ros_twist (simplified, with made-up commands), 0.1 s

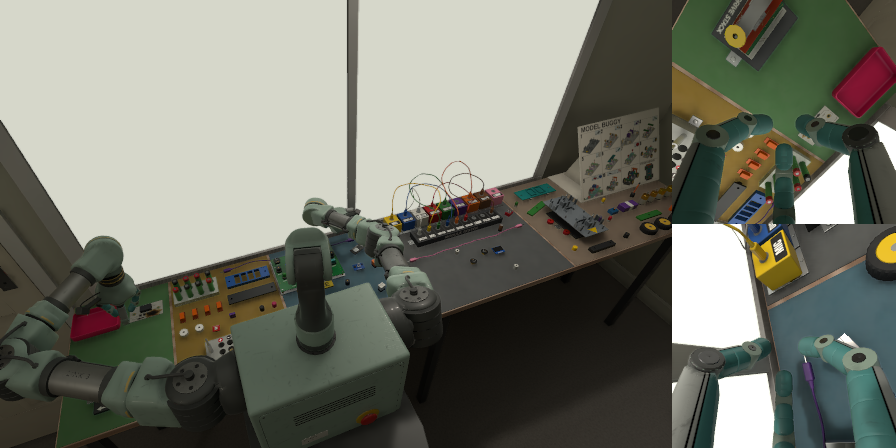R 677 -348 81, 22 -69 -69, -49 53 -69, 32, tips 0 -22 147, 21 12 147, -22 12 147. L 470 422 199, 6 16 -99, 34 93 17, 26, tips 0 21 147, 18 -10 146, -18 -10 147. Base. Camera -344 92 1099, 70 -25 -67, -36 -93 -2

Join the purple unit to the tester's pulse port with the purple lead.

right_twist: {linear: {x: 0.002, y: 0.055, z: -0.025}, angular: {x: 0.37, y: -0.18, z: -0.31}}
right_gripper: {position: 0.026}
right_thumb: {thumb_x: 0.000, thumb_y: 0.014, thumb_z: -0.010}
right_index: {index_x: -0.002, index_y: -0.003, index_z: -0.010}
right_middle: {middle_x: 0.001, middle_y: -0.003, middle_z: -0.010}
left_twist: {linear: {x: 0.000, y: 0.000, z: 0.000}, angular: {x: 0.00, y: 0.00, z: 0.00}}
left_gripper: {position: 0.026}
left_thumb: {thumb_x: 0.000, thumb_y: 0.000, thumb_z: 0.000}
left_index: {index_x: 0.000, index_y: 0.000, index_z: 0.000}
left_middle: {middle_x: 0.000, middle_y: 0.000, middle_z: 0.000}
cmd_vel: {linear: {x: 0.000, y: 0.000}, angular: {z: 0.00}}
